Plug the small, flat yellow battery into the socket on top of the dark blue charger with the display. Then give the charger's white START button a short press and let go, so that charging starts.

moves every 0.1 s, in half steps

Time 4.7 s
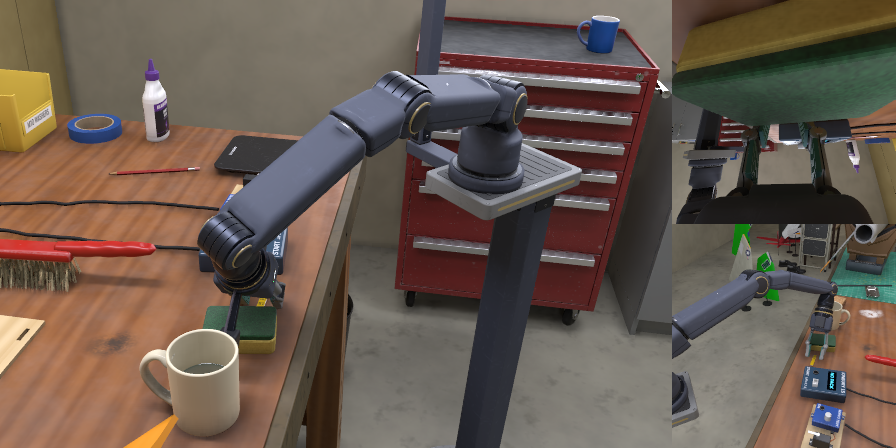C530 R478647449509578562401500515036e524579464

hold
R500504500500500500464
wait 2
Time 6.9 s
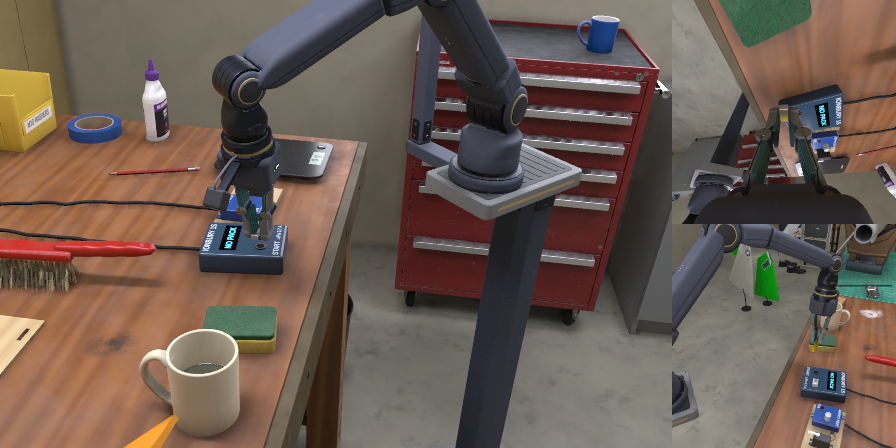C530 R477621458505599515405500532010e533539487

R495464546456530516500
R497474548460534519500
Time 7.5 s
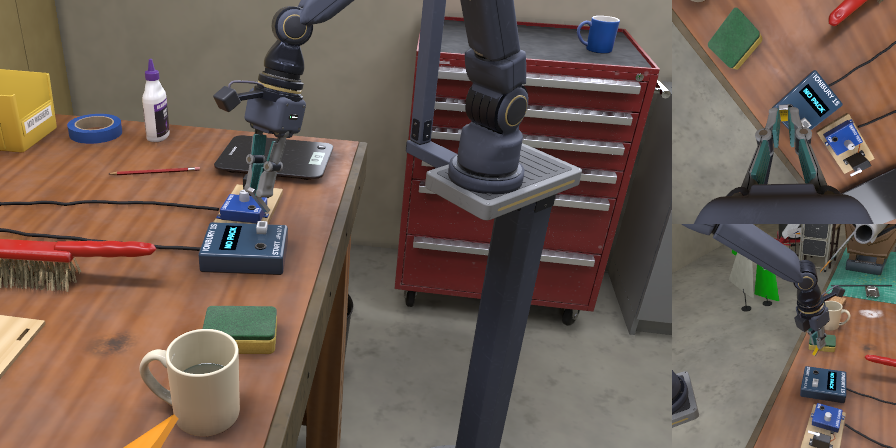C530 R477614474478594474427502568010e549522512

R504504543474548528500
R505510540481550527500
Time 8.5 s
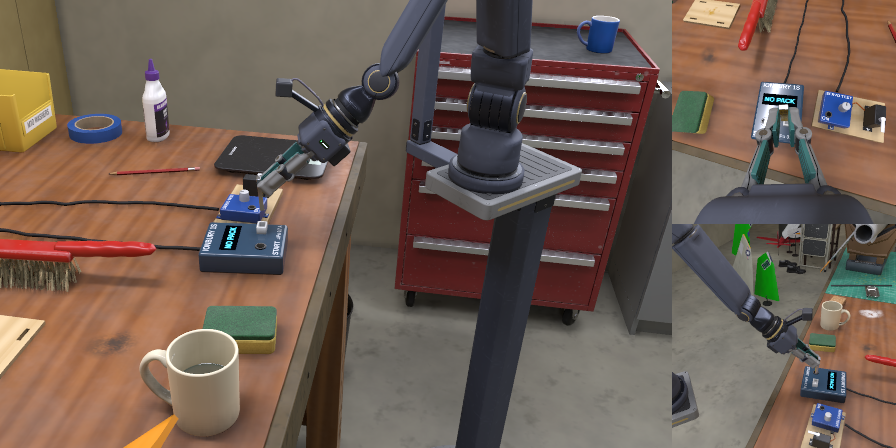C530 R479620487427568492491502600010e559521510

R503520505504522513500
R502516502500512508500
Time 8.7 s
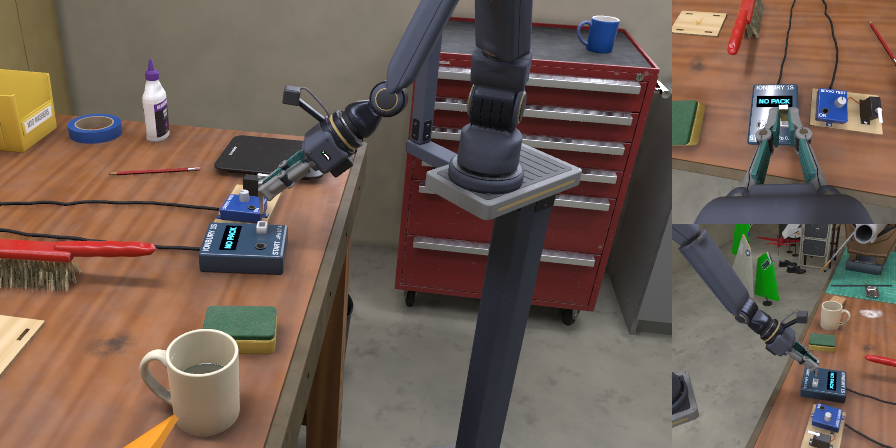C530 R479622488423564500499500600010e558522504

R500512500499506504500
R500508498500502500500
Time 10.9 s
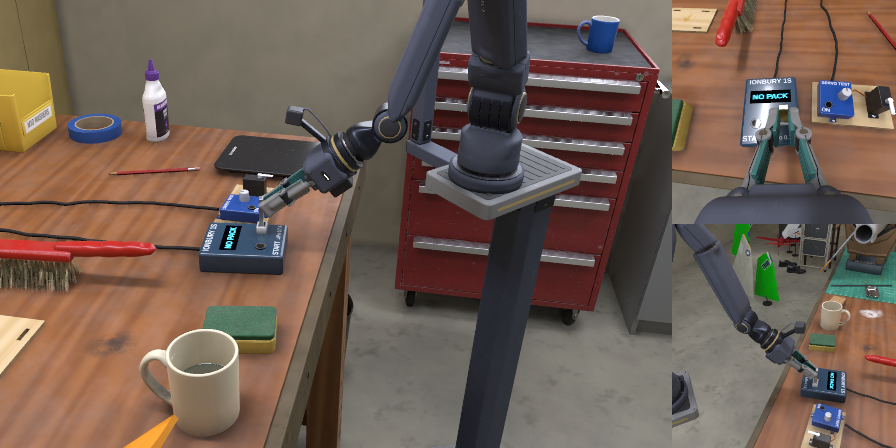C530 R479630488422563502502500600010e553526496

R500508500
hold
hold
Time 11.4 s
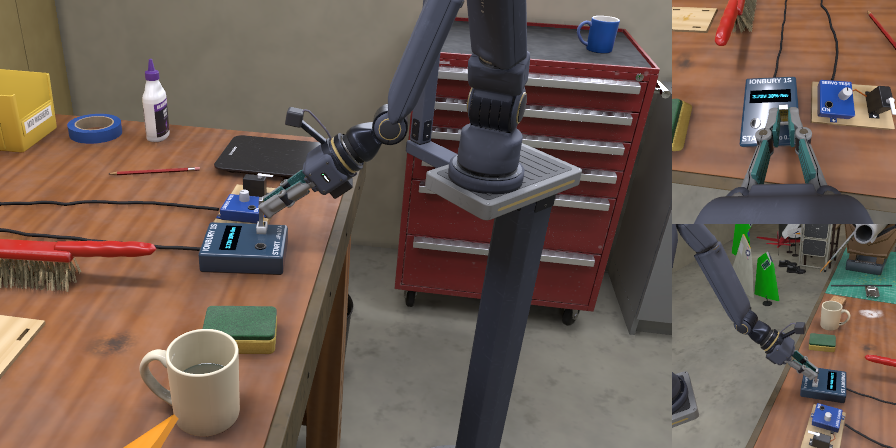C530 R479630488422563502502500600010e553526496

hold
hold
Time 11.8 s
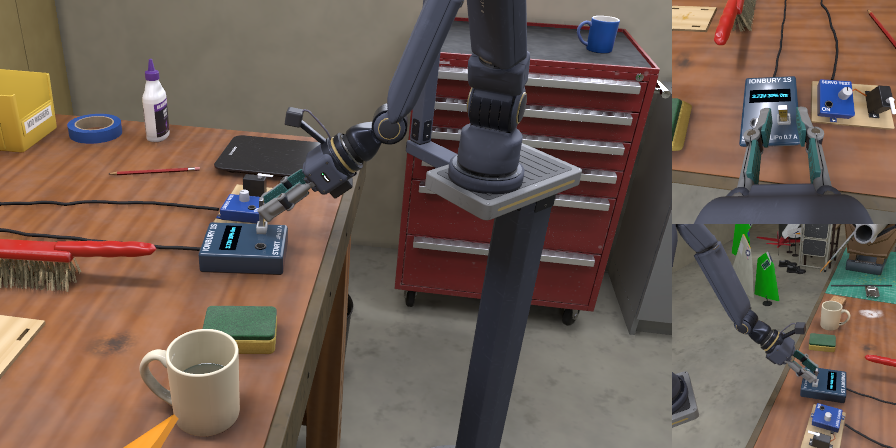C530 R479630488422563502502500600036e553526496

hold
hold
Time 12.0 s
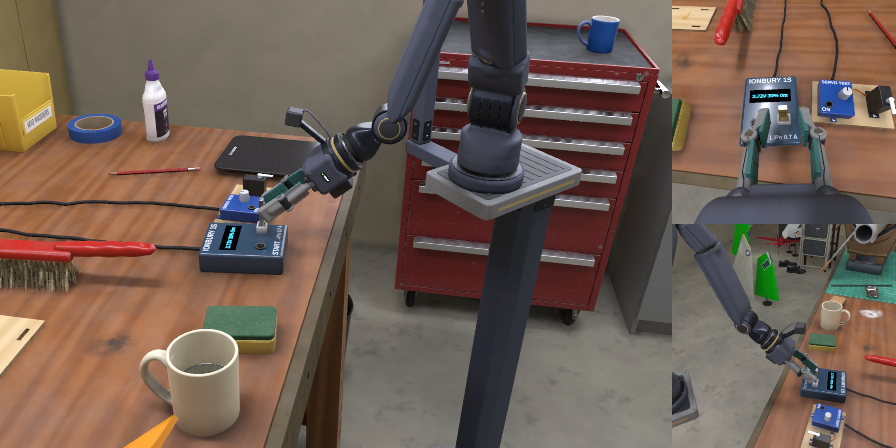C530 R479630488422563502502500600036e553526496

R517498497498500498500
R532496492499500496500
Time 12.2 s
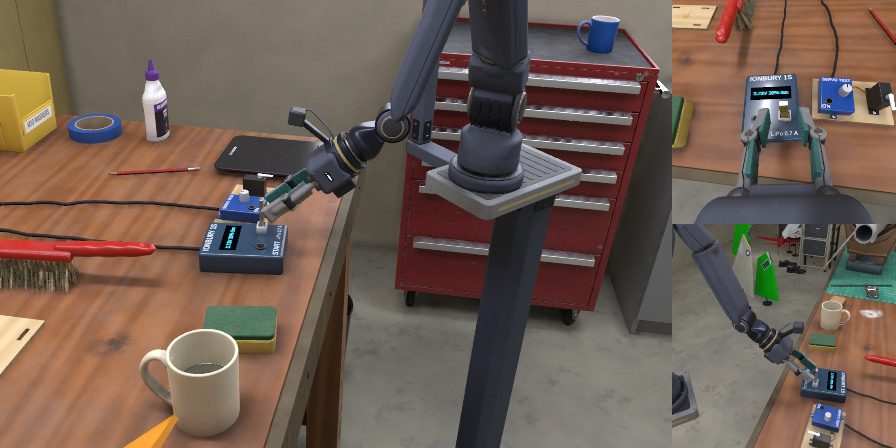C530 R482630487423564501502500600036e554526497

R529500475501500492500
R518506457500500488464
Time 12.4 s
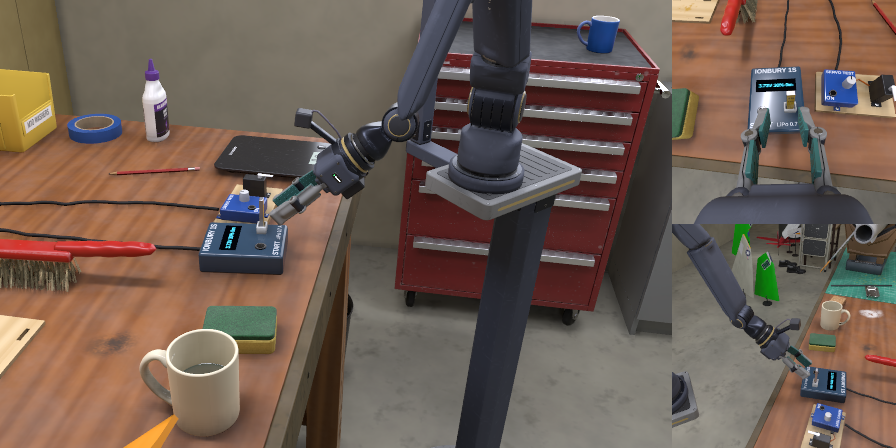C530 R484630484425566502502500600036e556525497

R499512451500500488500e509510471
R480514456500498488500e499516463
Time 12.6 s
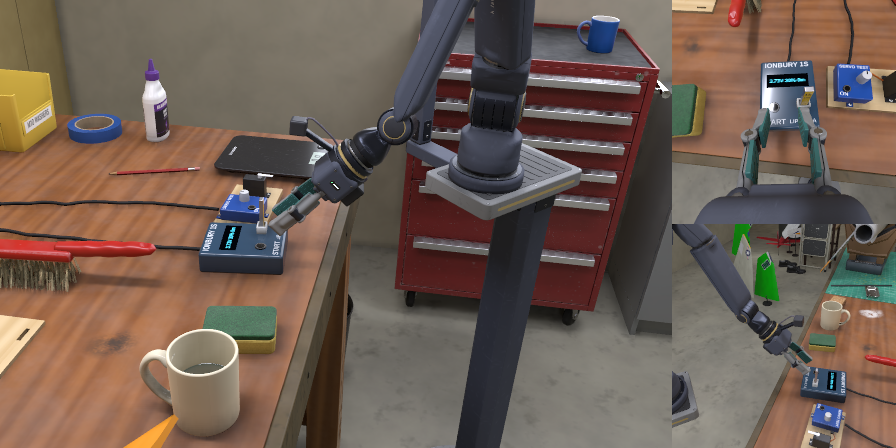C530 R483631478428570502502500600036e557526494

R469516472500498490500
R466514487499500494500
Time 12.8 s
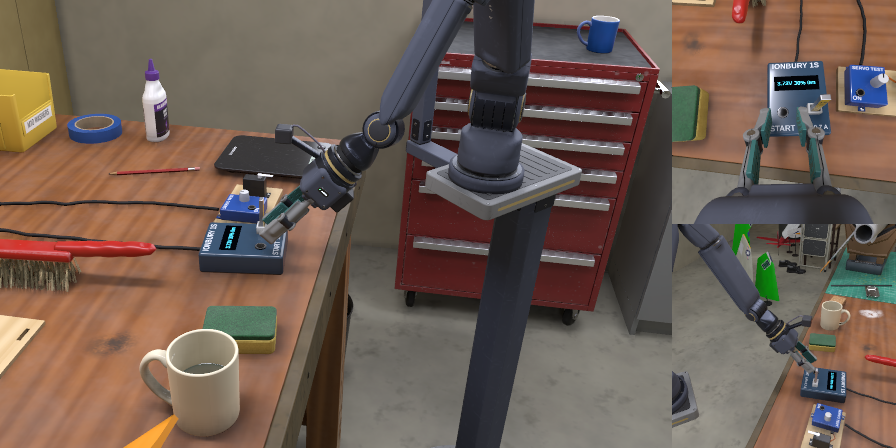C530 R480633476431572501502500600029e556528490

R470510496
R480504500
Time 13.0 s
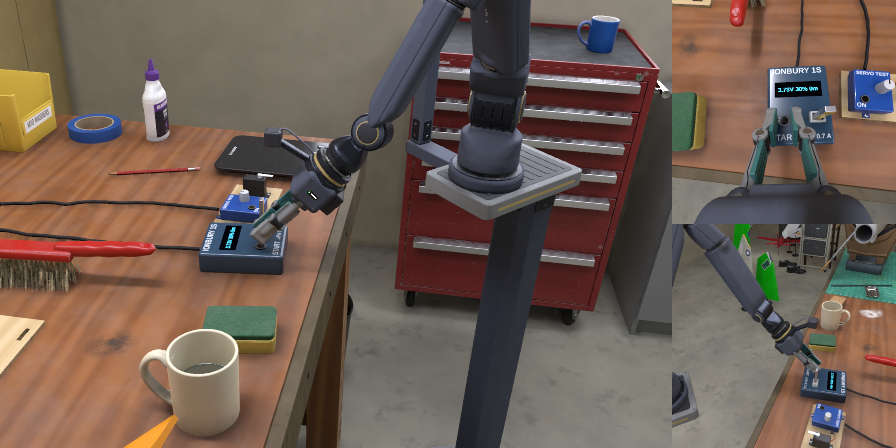C530 R477634476431573502502500600012e554529488

R490502500
hold
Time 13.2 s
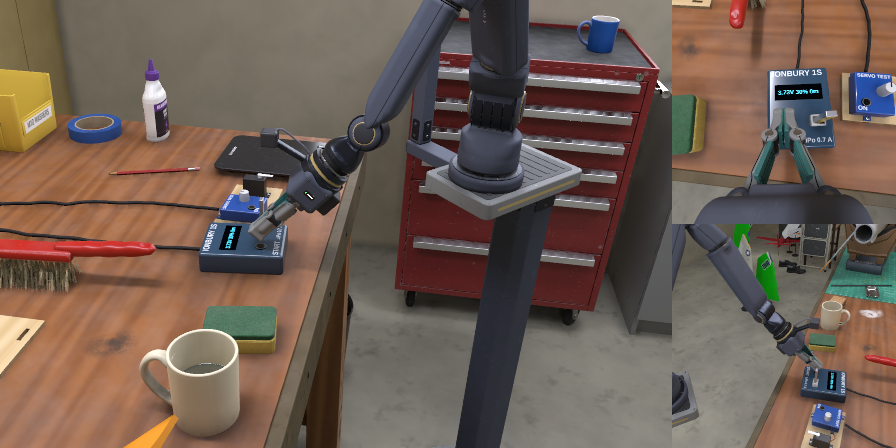C530 R476634476431573501502500600000e553530488

hold
hold
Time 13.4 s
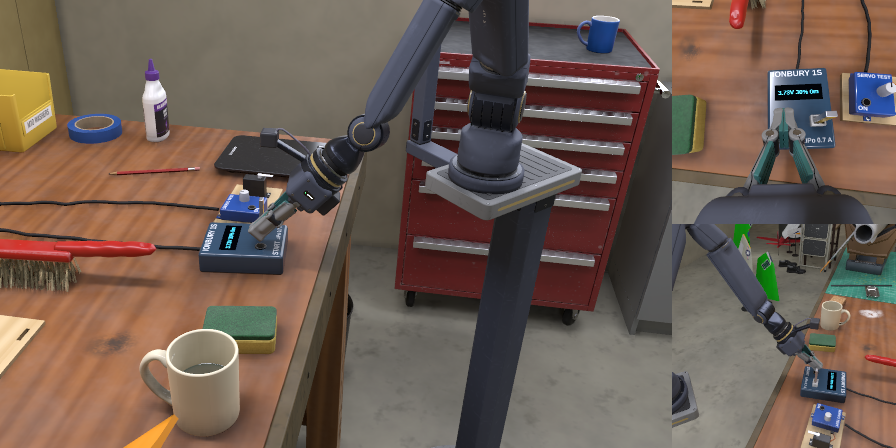C530 R476634476431573501502500600000e553530488

R502508500
R502518498
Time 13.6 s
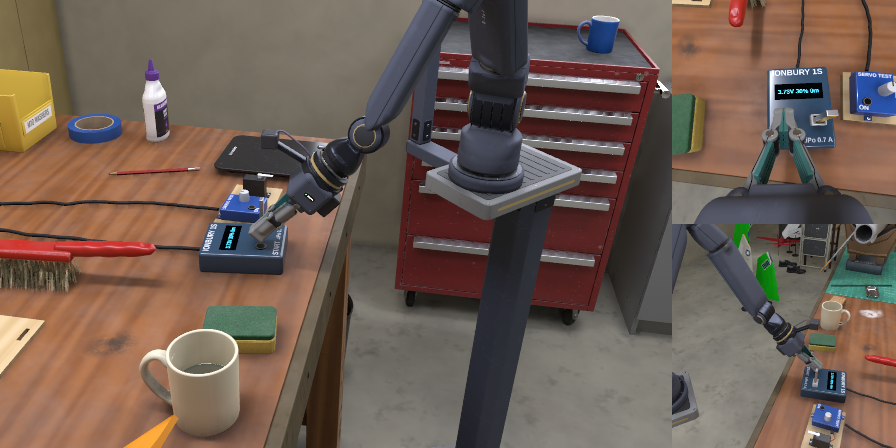C530 R476635476431573501502500600000e552530488

R500520498
R498516502
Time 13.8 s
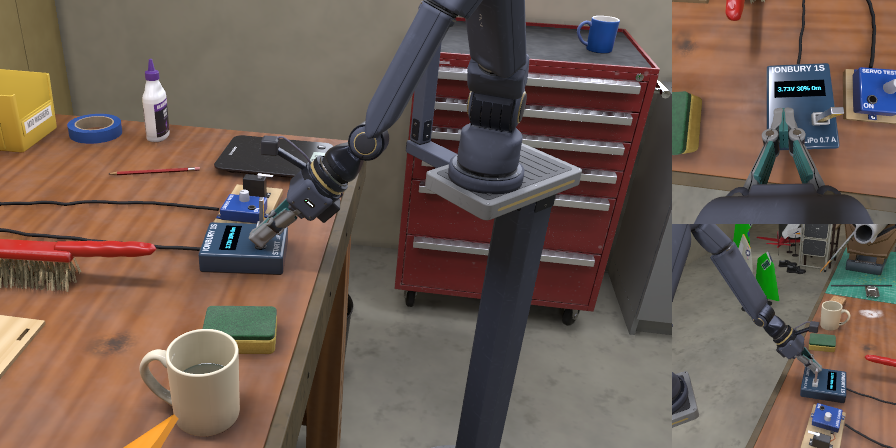C530 R476638476431573501502500600000e551531487

R500508500
hold
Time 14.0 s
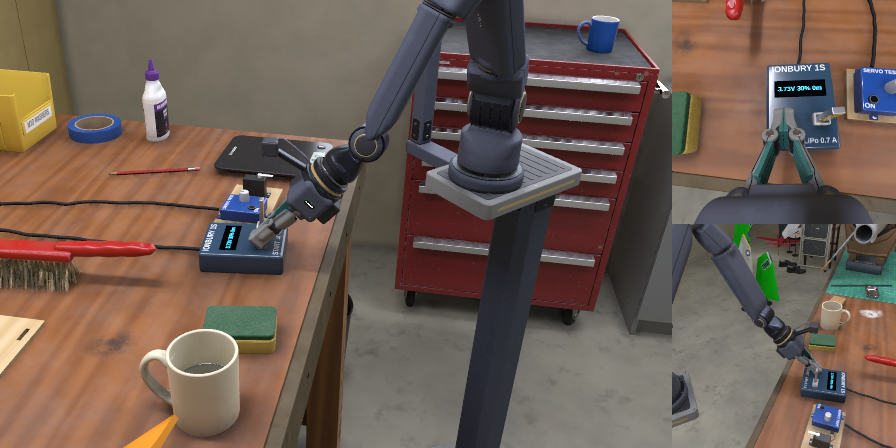C530 R476638476431572501502500600000e550531486

R500496500
R500486500
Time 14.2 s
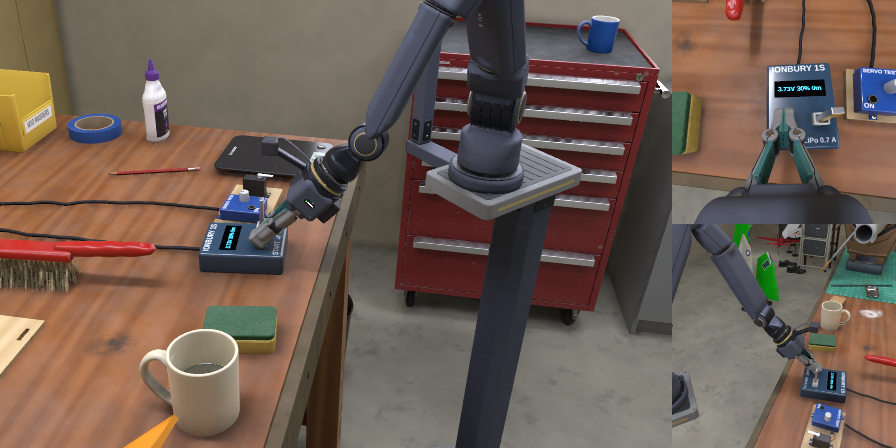C530 R476637476431573501502500600000e550531487

R500474500
R500470500
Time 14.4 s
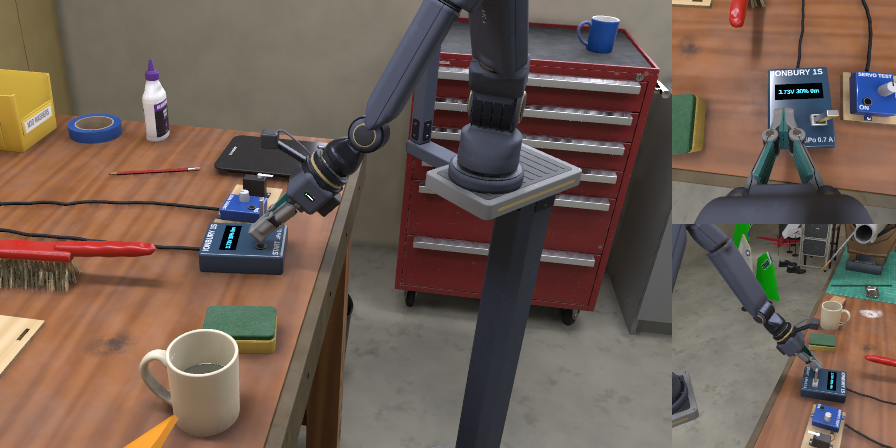C530 R476634476431573501502500600000e553530488

R500480500
hold
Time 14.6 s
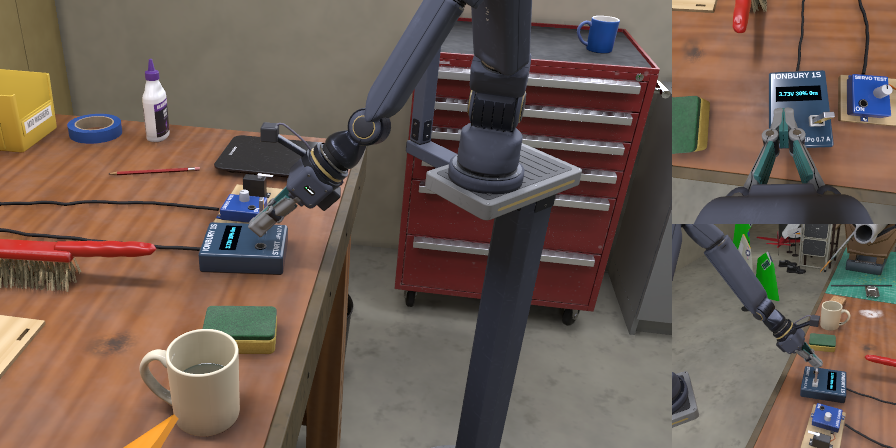C530 R476632476431573501502500600000e555529489

hold
hold
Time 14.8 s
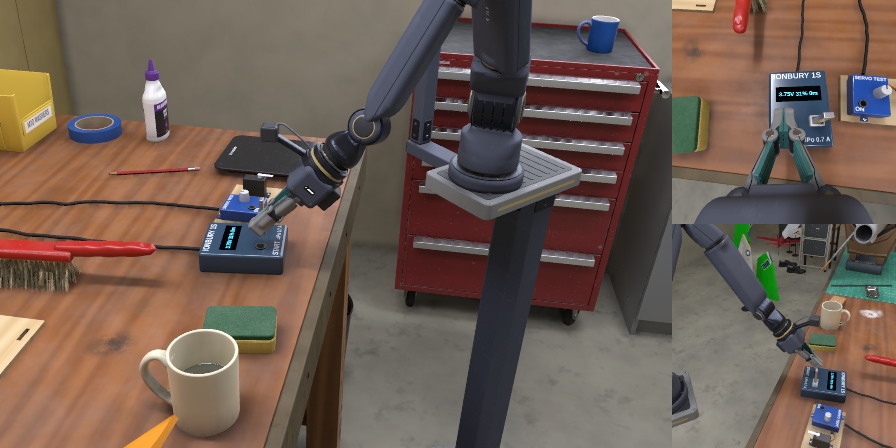C530 R476632476431573501502500600000e555529489

R512480500500500500540
R524462501500500500540
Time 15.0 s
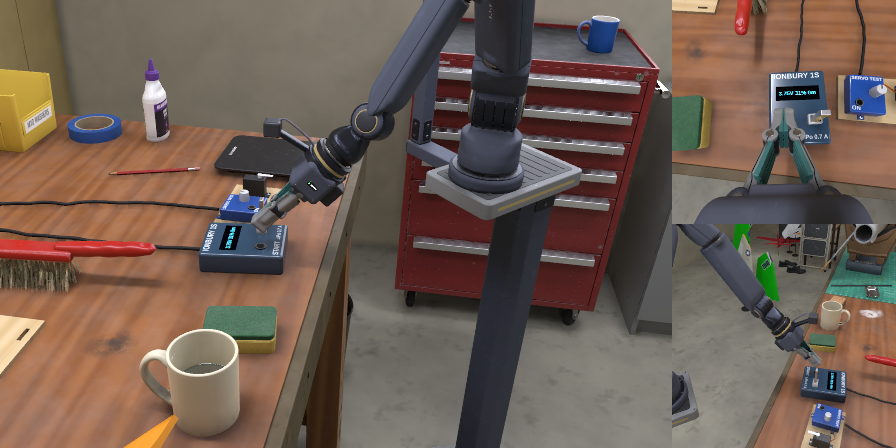C530 R478629476431573501502500600000e556528490

R533456498500500500540
R537460499500500500540
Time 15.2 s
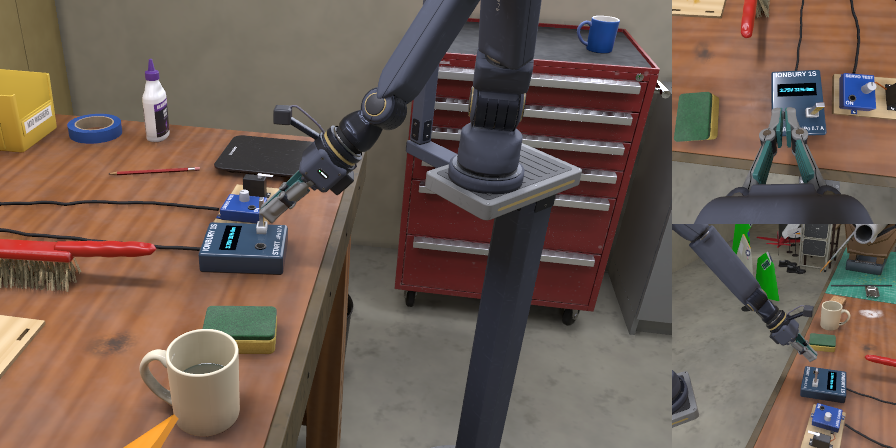C530 R482624476431573501502500600007e561525495

R534470502500500500540
R528478501500500500540
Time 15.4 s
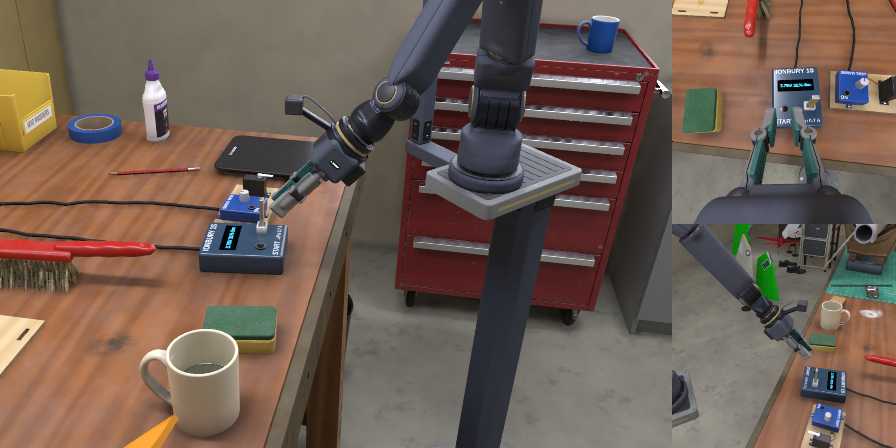C530 R485621476431573501501500600024e563522501

R520486500500500500540
R514490499500500500540
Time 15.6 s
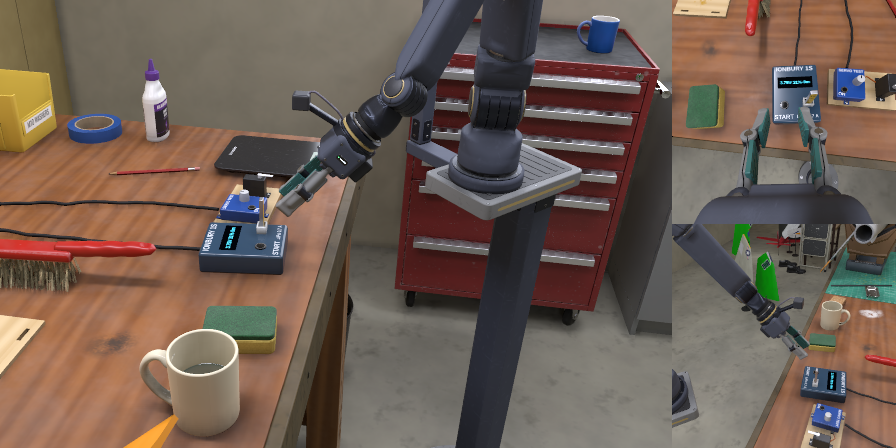C530 R488620476431573501501500600041e564521504

R508496500500500500540
R502500500500500500540
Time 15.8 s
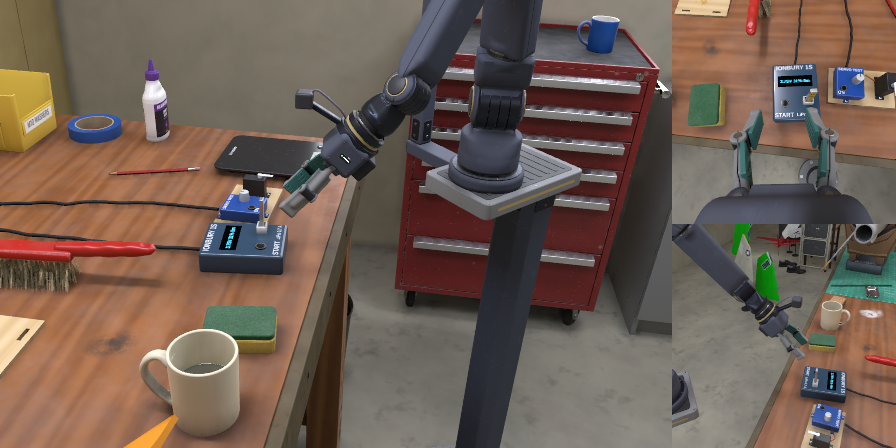C530 R488620476431573501501500600059e565521505

R498500500500500500540
R498500500500500500532
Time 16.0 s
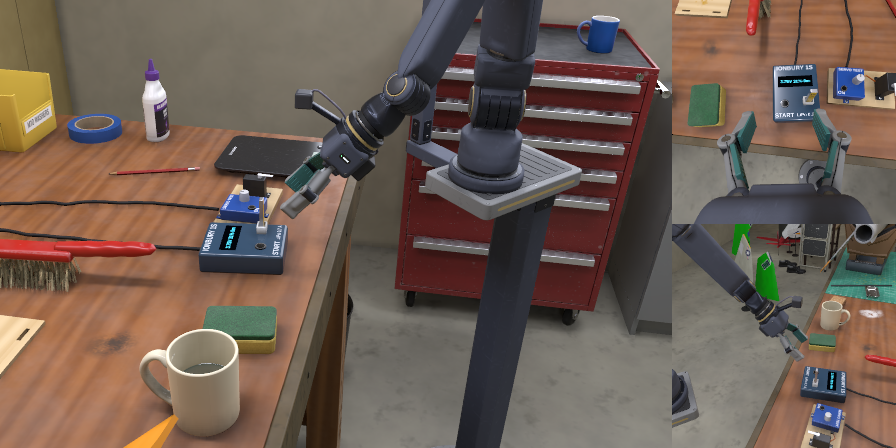C530 R488620476431573501501500600077e565521505

R500500500
hold
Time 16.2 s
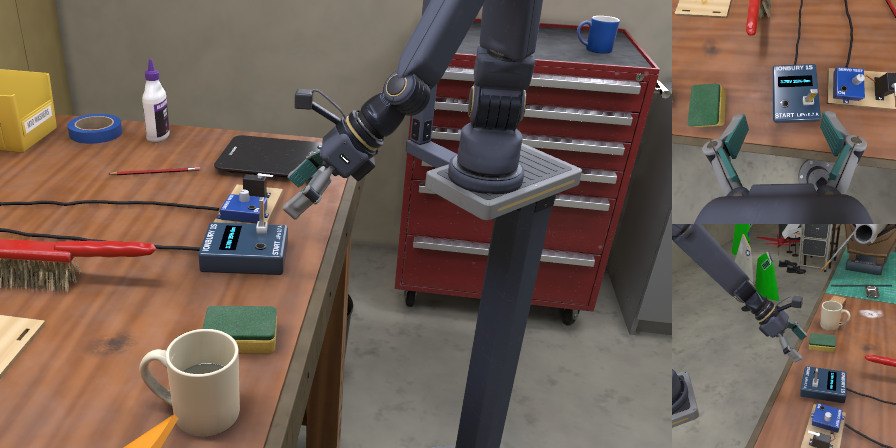C530 R488620476431573501501500600094e565521505

hold
hold
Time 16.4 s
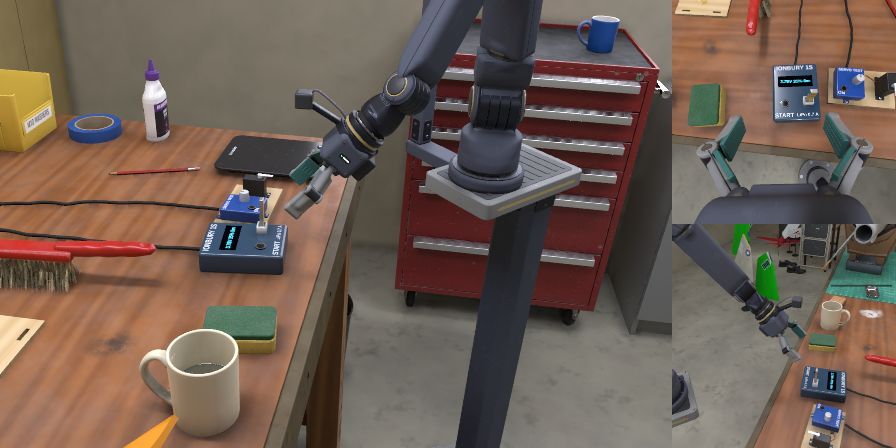C530 R488620476431573501501500600096e565521505

hold
hold
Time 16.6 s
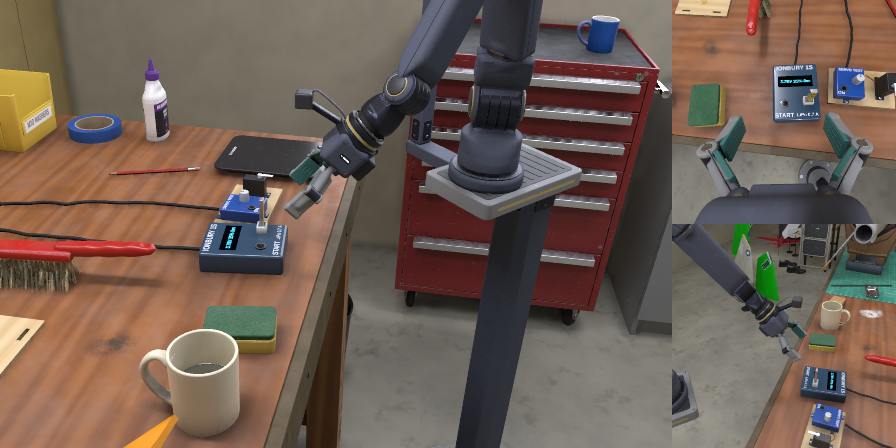C530 R488620476431573501501500600096e565521505

hold
hold
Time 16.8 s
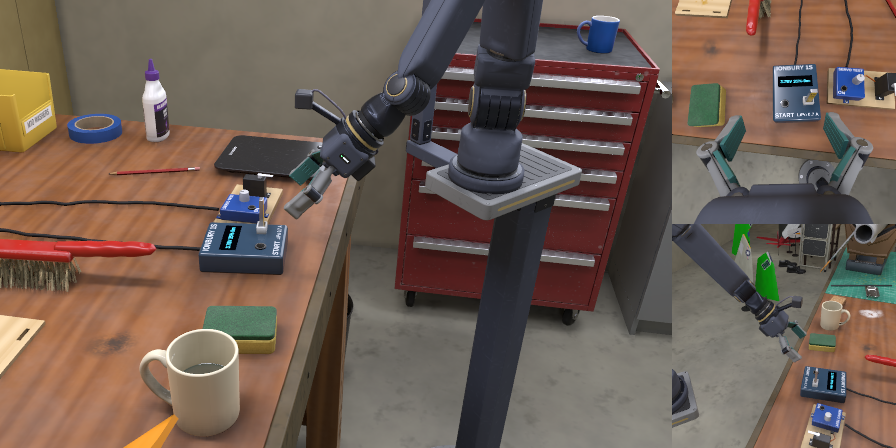C530 R488620476431573501501500600096e565521505

hold
hold
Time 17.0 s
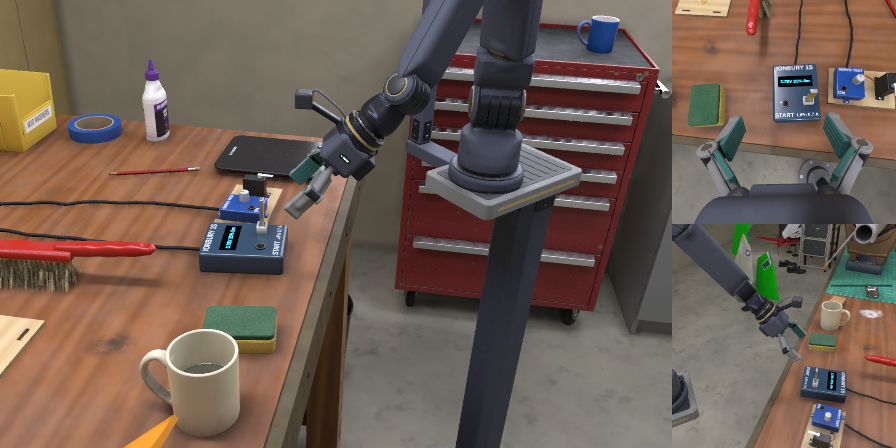C530 R488620476431573501501500600096e565521505

done
